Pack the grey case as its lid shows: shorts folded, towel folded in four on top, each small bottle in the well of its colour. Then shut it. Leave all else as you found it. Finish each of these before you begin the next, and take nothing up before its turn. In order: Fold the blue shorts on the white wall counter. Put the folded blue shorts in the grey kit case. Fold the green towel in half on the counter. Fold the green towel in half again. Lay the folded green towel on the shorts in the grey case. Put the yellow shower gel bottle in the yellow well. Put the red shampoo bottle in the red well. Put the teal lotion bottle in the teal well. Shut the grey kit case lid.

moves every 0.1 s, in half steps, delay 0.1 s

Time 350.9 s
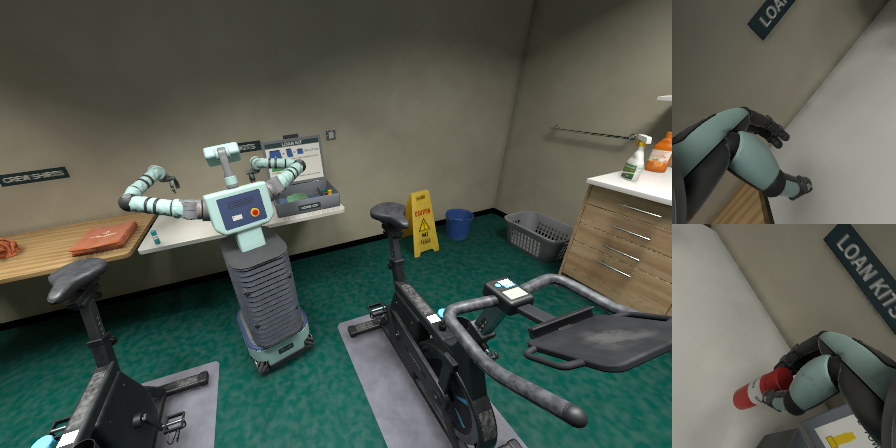C528 R343660739494599510442488580022t513521604i518555605m503555605e432631718 L231644688499598518509518402050t513492604i518429605m503430605e227623584

R518500504 B493454439
B493455441
B495461448
B496471460
B498483477
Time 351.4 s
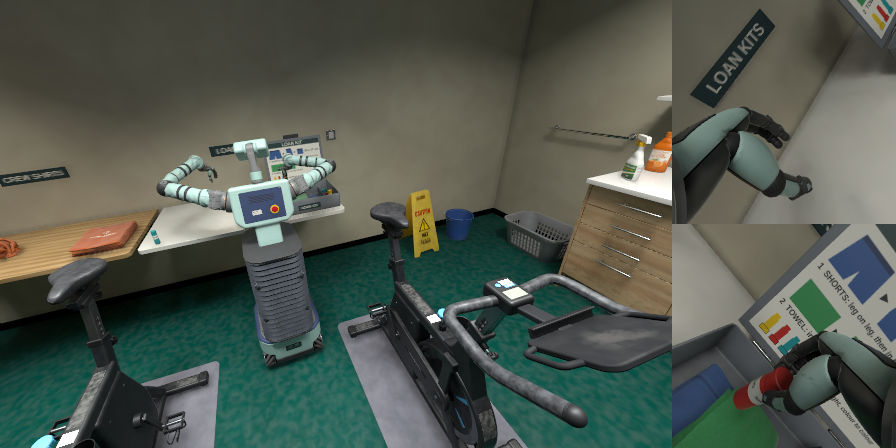C528 R400660749494599511460488591022t513521604i518555605m503555605e479631708 L280642723501599517488517402050t513492604i518429605m503430605e250622622

Rt503519495m501493497
hold
hold
hold
hold
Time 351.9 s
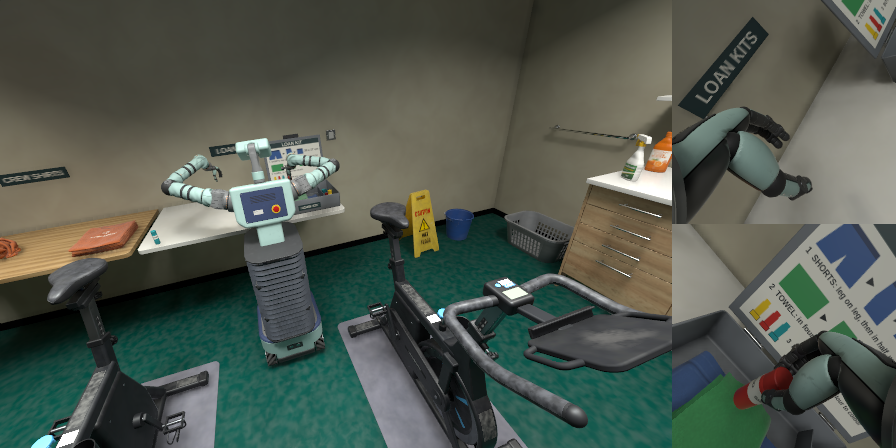C528 R404660749496599511463488592022t514520605i518555605m504555605e487631705 L283643726503598517486517403050t513492604i518429605m503430605e255622628

hold
hold
hold
R516498500
R540500505500502500500
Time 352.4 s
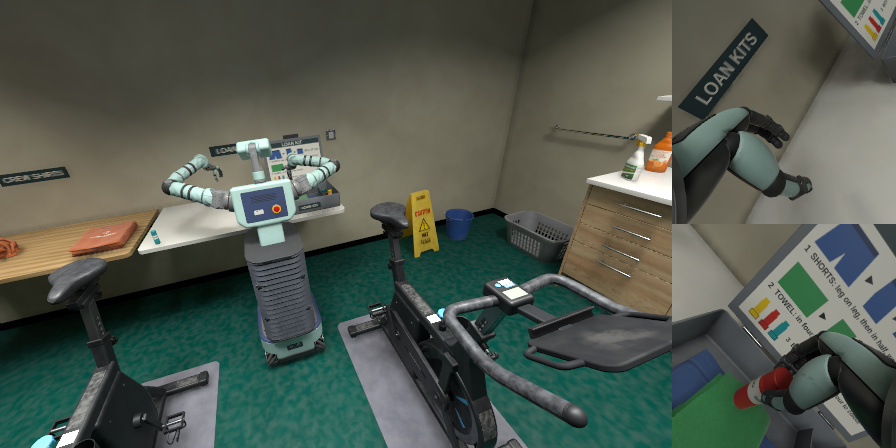C528 R405660749495599511463488592022t514520605i518555605m504555605e488631705 L284643726502598517486517403050t513492604i518429605m503430605e255622629

R563502510500506500500
R579502514500506500500
R587502517500506500500
R588502517500506500500
R587502515500506500500t500519494
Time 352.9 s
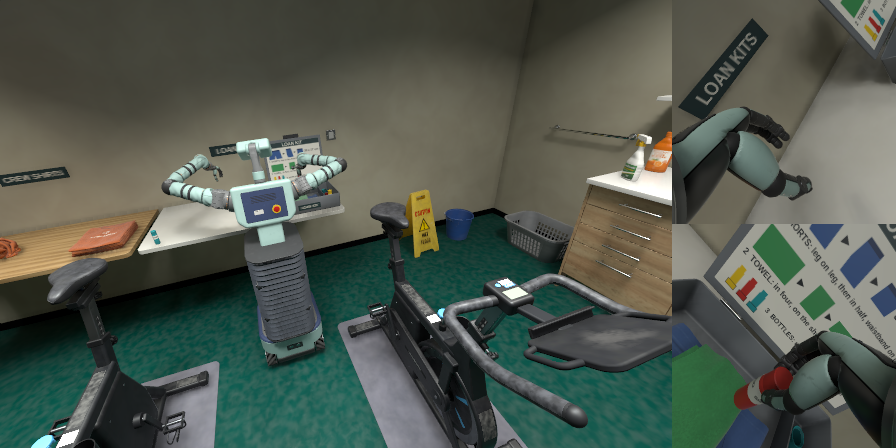C528 R425662753496599511467488594022t514520605i518555605m504555605e499627692 L284643726502598517486517403050t513492604i518429605m503430605e255622628

R587502515500506498500
R585502517500506498500
R581504514500506500500
R577506514500506500500
R573506511500506500500
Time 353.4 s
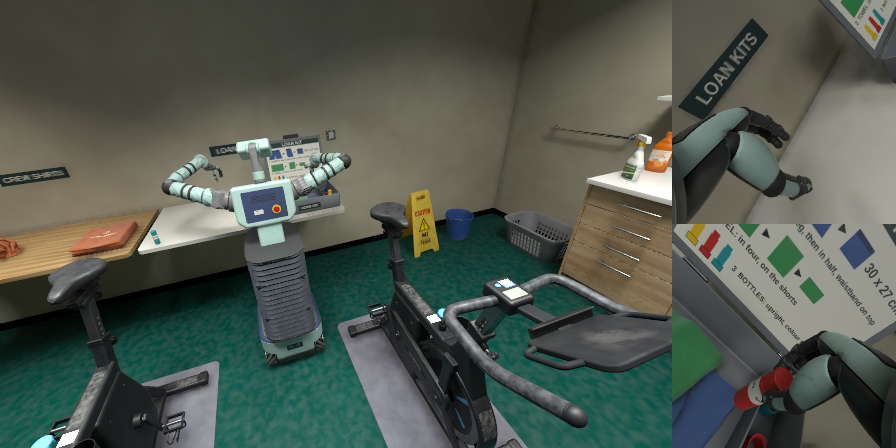C528 R448664758496599512472488595022t513520604i518555605m504555605e505618676 L284643726502598517486517403050t513492604i518429605m503430605e255622628

R565510510500506498500
R559516510500506498500
R550536506
R542552503
R534552502
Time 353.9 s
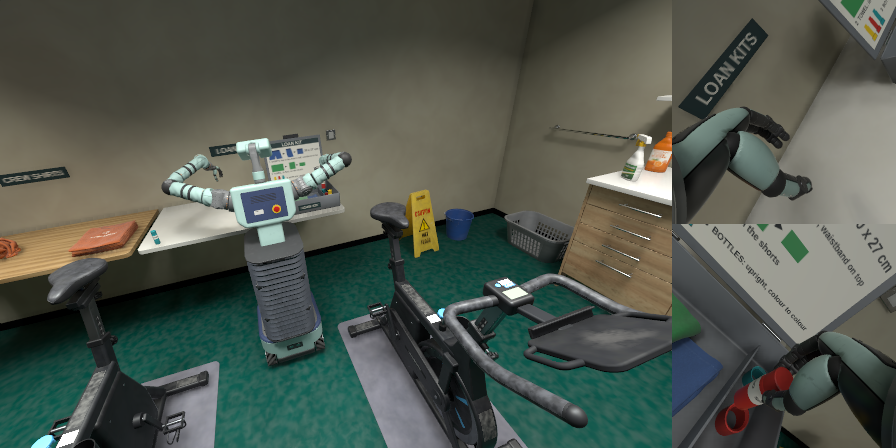C528 R464671761497599511476488596022t513520604i518555605m504555605e506613670 L284643726502598517486517403050t513492604i518429605m503430605e255622629

R522540501
R510520499
hold
hold
hold
R500498498
